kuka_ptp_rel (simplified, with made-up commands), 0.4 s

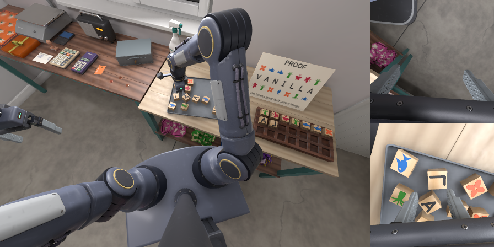R joints -27 50 -20 92 -6 45 109, 502 -101 70, -1 0 -100, 100 -4 -1, 49. L joints 26 -10 0 105 -18 76 -23, 289 413 294, 0 0 -100, 0 100 0, 110. Torso joints 426. Base. Head -14 66. Camera 30 -14 709, 39 -10 -91, -25 -97 0

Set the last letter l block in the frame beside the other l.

R: PTP_REL {A1 -0.63, A2 3.25, A3 -0.02, A4 -2.82, A5 0.73, A6 -0.17, A7 2.09}
